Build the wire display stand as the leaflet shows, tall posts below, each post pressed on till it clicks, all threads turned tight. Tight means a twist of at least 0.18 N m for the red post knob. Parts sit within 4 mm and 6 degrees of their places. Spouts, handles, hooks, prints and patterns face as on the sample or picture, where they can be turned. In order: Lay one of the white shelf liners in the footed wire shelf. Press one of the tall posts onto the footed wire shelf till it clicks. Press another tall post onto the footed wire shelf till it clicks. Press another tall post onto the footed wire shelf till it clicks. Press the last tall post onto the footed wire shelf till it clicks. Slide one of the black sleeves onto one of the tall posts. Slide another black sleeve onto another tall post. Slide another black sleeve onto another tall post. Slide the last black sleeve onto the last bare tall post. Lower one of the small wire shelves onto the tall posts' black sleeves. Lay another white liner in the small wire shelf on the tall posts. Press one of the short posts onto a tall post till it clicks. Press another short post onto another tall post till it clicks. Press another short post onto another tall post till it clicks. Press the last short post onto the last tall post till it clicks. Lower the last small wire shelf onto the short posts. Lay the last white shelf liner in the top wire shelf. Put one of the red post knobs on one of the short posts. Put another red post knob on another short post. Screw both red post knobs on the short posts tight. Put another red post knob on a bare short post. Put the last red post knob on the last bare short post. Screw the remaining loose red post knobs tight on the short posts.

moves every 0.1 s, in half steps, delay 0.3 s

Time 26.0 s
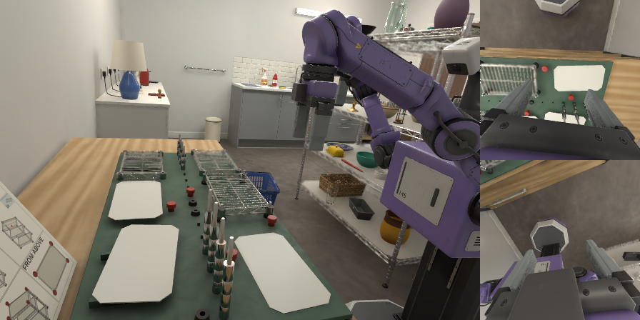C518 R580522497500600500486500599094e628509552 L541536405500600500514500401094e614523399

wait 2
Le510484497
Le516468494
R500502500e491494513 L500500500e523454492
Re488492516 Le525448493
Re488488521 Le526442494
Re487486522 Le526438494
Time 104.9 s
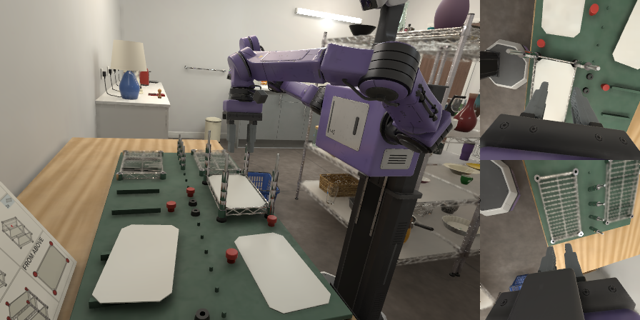C518 R497537541480598494406479472020e548515611 L504556435505599486404501471043e571496394

L408602506514500508500e452580544
L415602506513500506500e457580550
L432590503e465570549
L452572503507500505500
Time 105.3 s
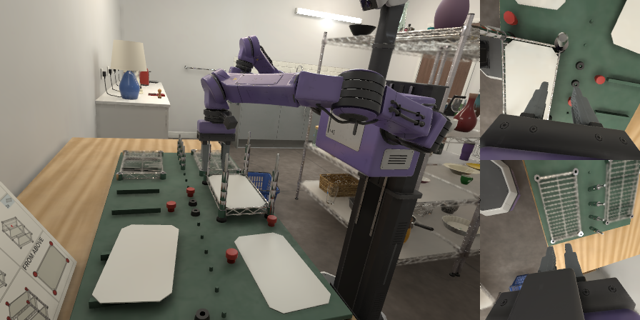C518 R496537541480598494406479472020e548515611 L487571437503600494404501472043e561508400

L470548501
hold
hold
L498504499
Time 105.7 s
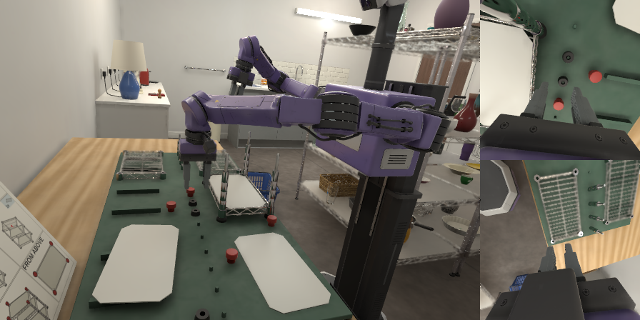C518 R496537541480598494406479472020e548515611 L477585437501600499404501472043e555520408

hold
hold
hold
hold
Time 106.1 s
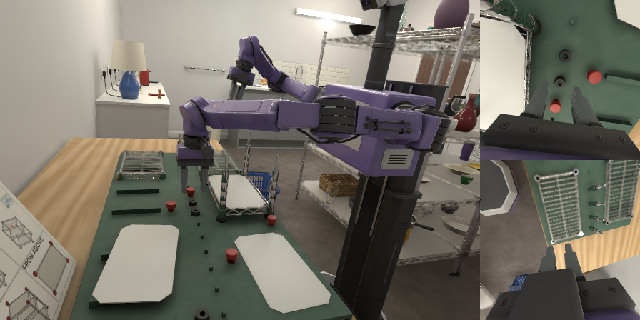C518 R497537541480598494406479472020e548515611 L475587437500600500404500472043e554522410

L500512500
L500526500
L502542501
L502548501
L500542500
L500534500
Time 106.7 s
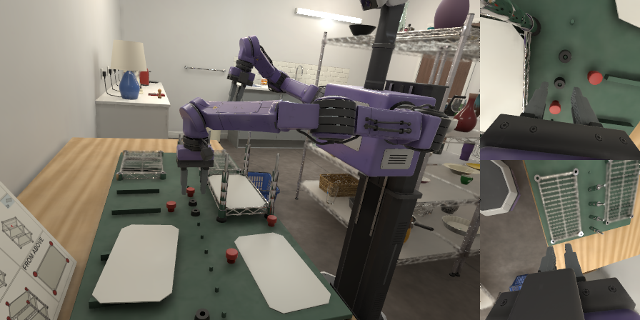C518 R497537541480598494406479472020e548515611 L475589437500600500404500472043e554523410

L501522498
hold
hold
L500500500
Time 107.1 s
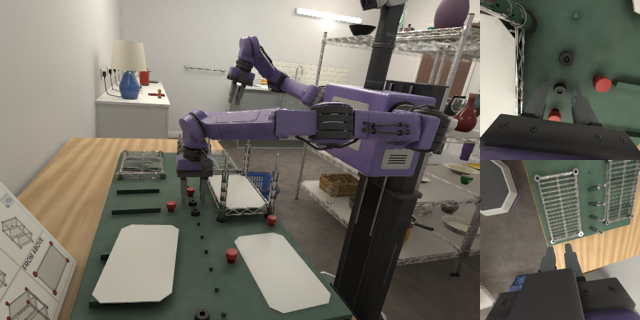C518 R497537541480598494406479472020e548515611 L476596437500600500404500472043e554526410

L500500500500502500460
L500500500500502500460
L500500500500500500466
hold
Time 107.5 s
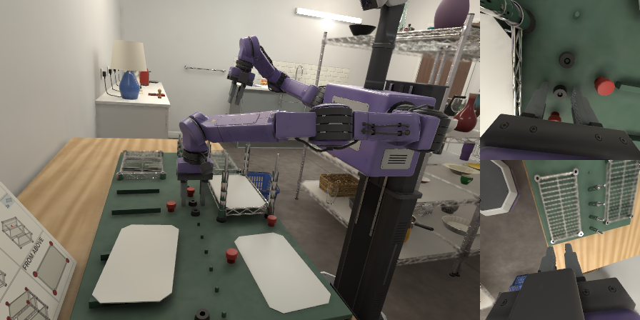C518 R497537541480598494406479472020e548515611 L476597437500600500404500472043e554526410

hold
hold
L500486500
L502470501
L504442505e504478491
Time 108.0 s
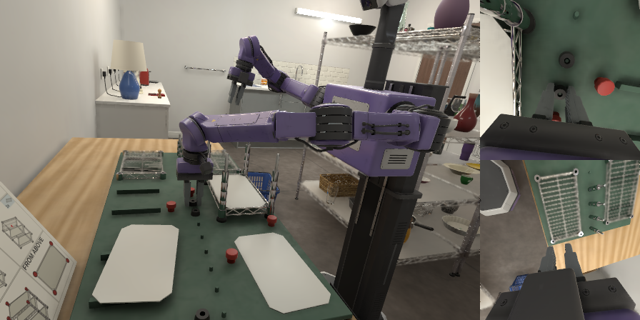C518 R497537541480598494406479472020e548515611 L476597437500600500404500472023e554526410

L508420510
L518402523
L528392540
L541394553
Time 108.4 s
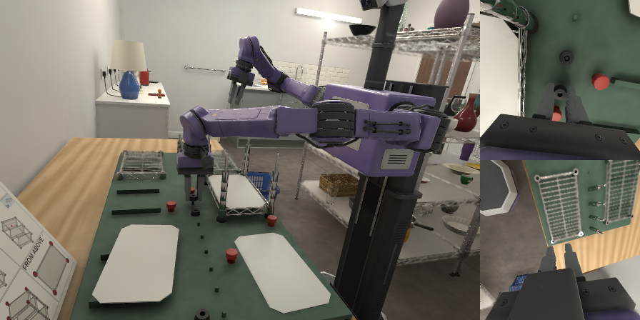C518 R496537541480598494406479472020e548515611 L476592437500600500404500472023e554524410

L549398566
L556406574e514440500
L560412581e515444506
L564420587e514448512
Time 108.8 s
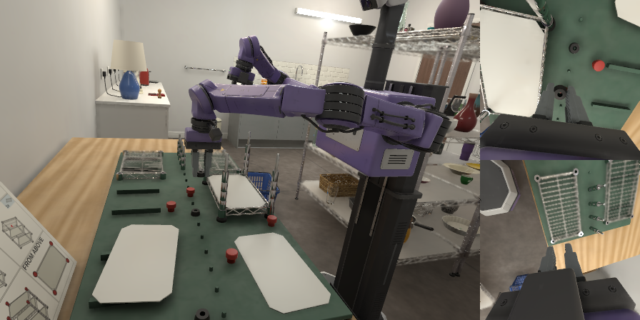C518 R497537541480598494406479472020e548515611 L480575444499600500404499472023e556515408

L566424590e515446518
L569430593e513448524
L571434594
L572440595
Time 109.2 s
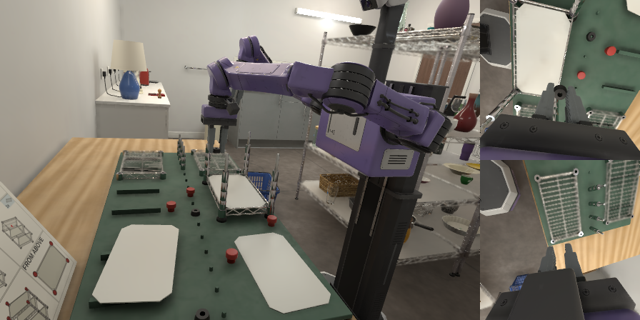C518 R497537541480598494406479472020e548515611 L490560457499600500404499472023e558505408

L571446597
L570454596e508460540
L566466590
L553484571
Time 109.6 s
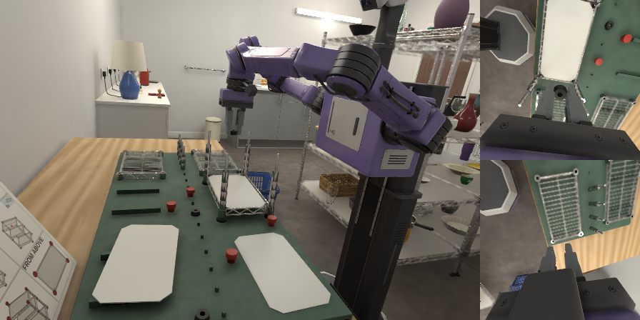C518 R497537541480598494406479472020e548515611 L501550472500600500404499472023e560497412

L537500548
L520506527
hold
hold
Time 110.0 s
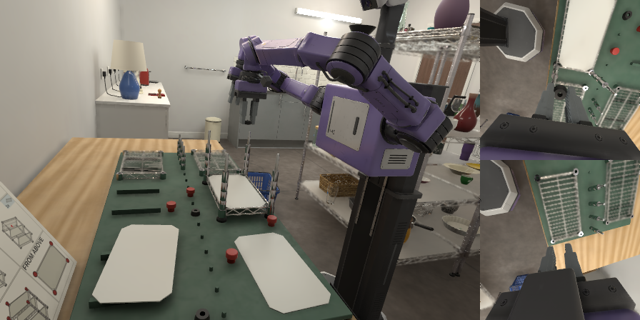C518 R497537541480598494406479472020e548515611 L511545486500600499404500472023e562490419

hold
L502506494
L504512488
L503522485
L502526487
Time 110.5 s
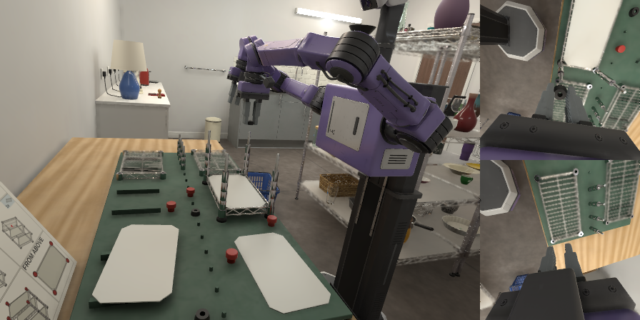C518 R497537541480598494406479472020e548515611 L513545489500600500404500472023e562490420

L501526491
L501522496
L500518500
L500516500
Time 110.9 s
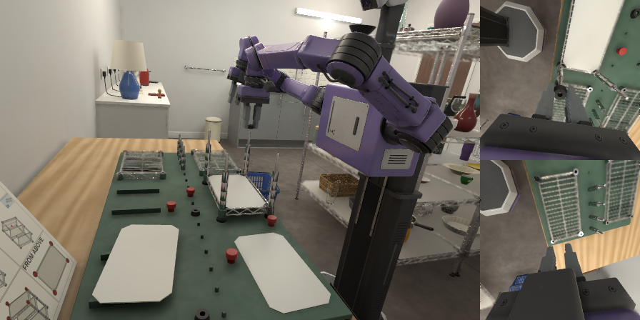C518 R497537541480598494406479472020e548515611 L513549487500600500404500472023e562491418

hold
hold
hold
hold
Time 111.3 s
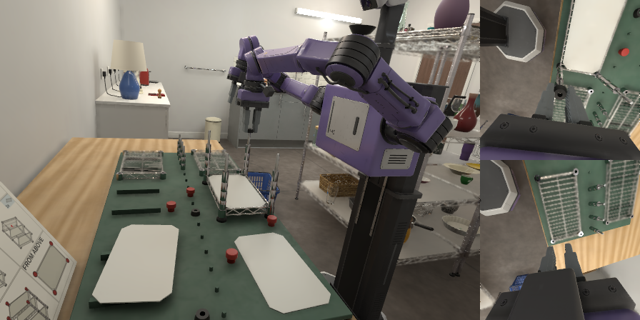C518 R497537541480598494406479472020e548515611 L513552486500600500404500472023e561492418

L500506500
L500514500e495514494
L500526500
L500534500
L500540500
L501540498
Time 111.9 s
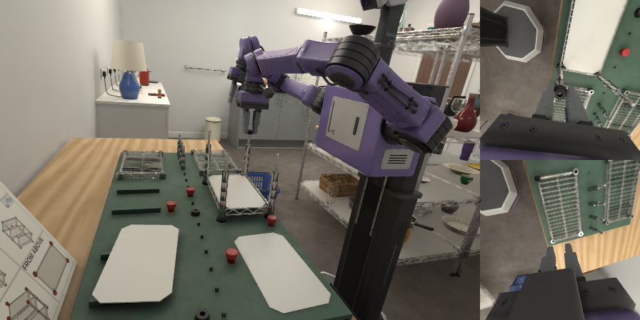C518 R497537541480598494406479472020e548515611 L513553486500600500404500472023e561493417

L503534500
L500526500
L500516500
L500508500500500500519
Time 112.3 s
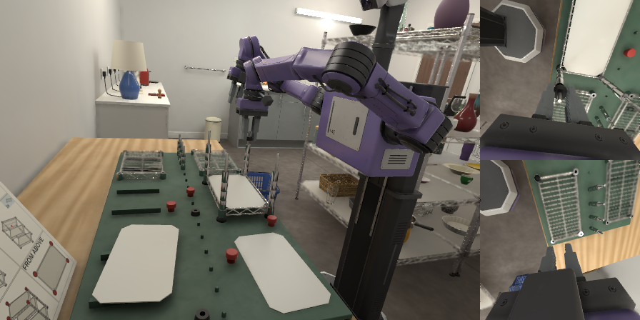C518 R497537541480598494406479472020e548515611 L513559486500600500404500472023e559496417

hold
hold
hold
L500498500
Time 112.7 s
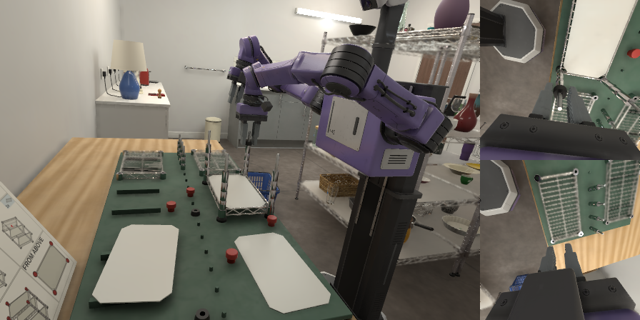C518 R497537541480598494406479472020e548515611 L513562486500600500404500472042e559497417

L500486500
L500470500
L500442500e511482498
L498422499
L492420494502502501500
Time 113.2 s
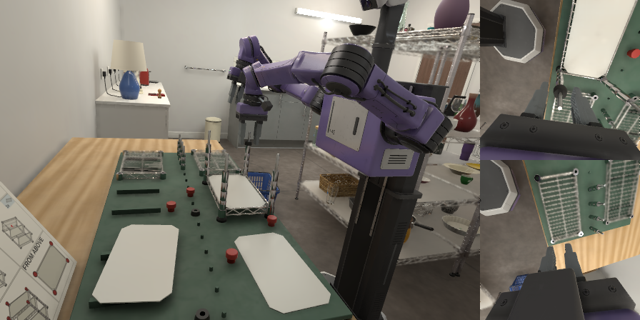C518 R496537541480598494406479472020e548515611 L513561486500600500404500472042e559497417

L479434488
L454458472503504500500
L427482454506506499500
L408504435507508500500e482540487
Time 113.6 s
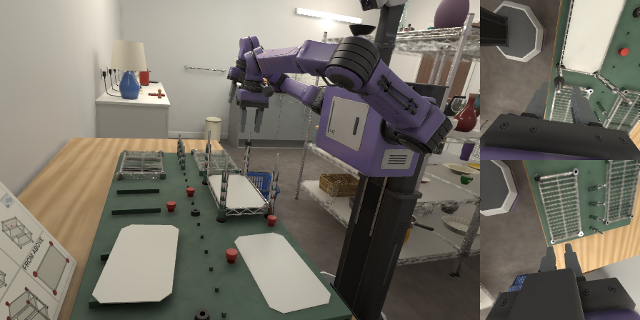C518 R497537541480598494406479472020e548515611 L513550486500600500404500472042e561493417

L404522420507510500500e479552481
L409534411509510501500e481556475
L416542404509512501500e485556470
L427548399509512501500e490554466
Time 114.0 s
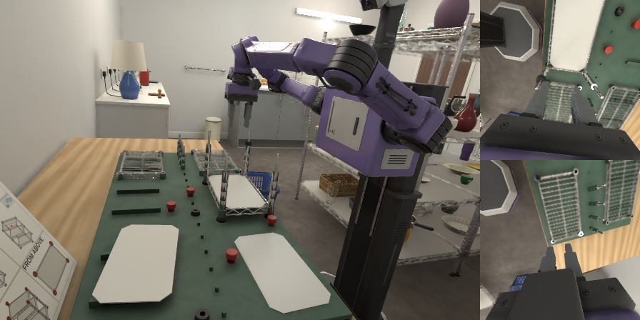C518 R497537541480598494406479472020e548515611 L501547479500600503403501476042e560494417

L434552395509512501500e494554464
L445558390510512502500e498554457
L453560389509512504500e503552453
L465564390509512504500e509552450
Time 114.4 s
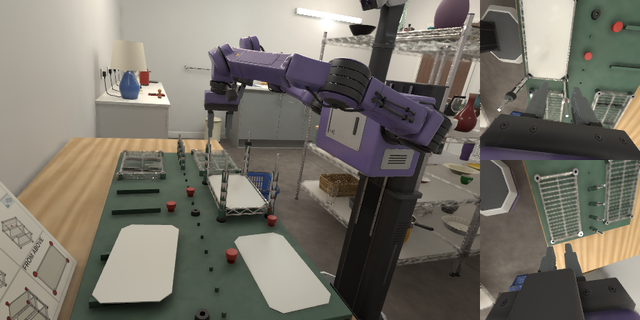C518 R497537541480598494406479472020e548515611 L488553463500600509402502482042e557503413

L473568388509512504500
L484576391508512503500
L490580395508510503500
L500586407506510502500
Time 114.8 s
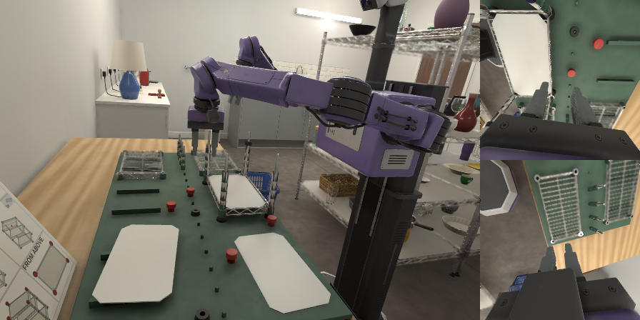C518 R496537541480598494406479472020e548515611 L480563445500599514401501489042e557512406

L505588420506508502500
L505576447504506501500e514548473
L505560472504504501500e509536484
L502536490e502524494
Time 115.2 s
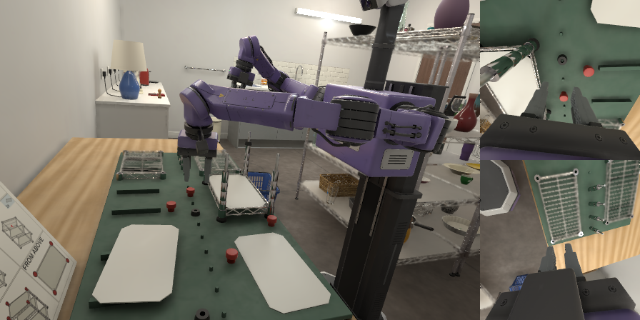C518 R497537541480598494406479472020e548515611 L479577428500598519400500496042e560520398

hold
hold
hold
hold
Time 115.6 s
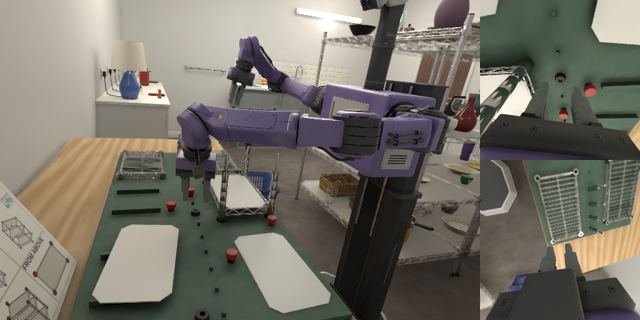C518 R497537541480598494406479472020e548515611 L479586423500598521400500498042e561526394

L502512501
L502526504499500502500
L501540506
L501546506
L501542506
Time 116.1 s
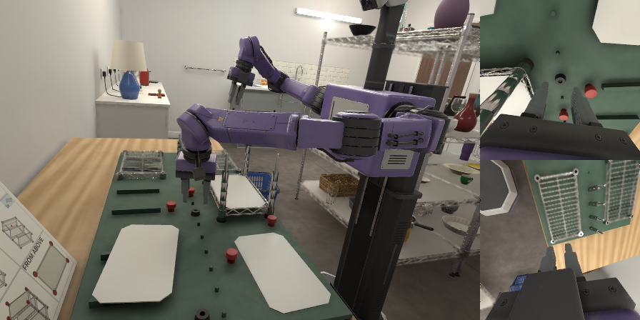C518 R497537541480598494406479472020e548515611 L480587423500598521400500498042e562527394

L499534504
L500520503
hold
hold
